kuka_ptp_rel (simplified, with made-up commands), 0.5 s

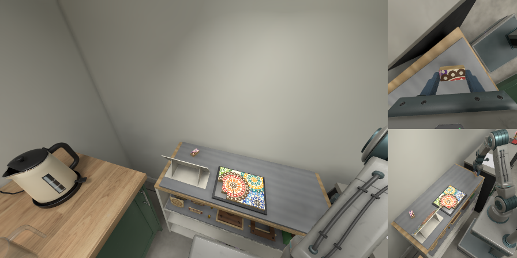R joints 32 35 -15 111 14 36 67, 405 -331 885, 0 0 -100, -83 55 0, 58. Torso joints 532. Base. Camera 6 173 1555, 75 22 -62, 28 -96 0

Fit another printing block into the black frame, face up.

PTP_REL {A1 -3.42, A2 -10.90, A3 10.04, A4 11.26, A5 -10.28, A6 -2.27, A7 -26.28}
GRIP(48.3)
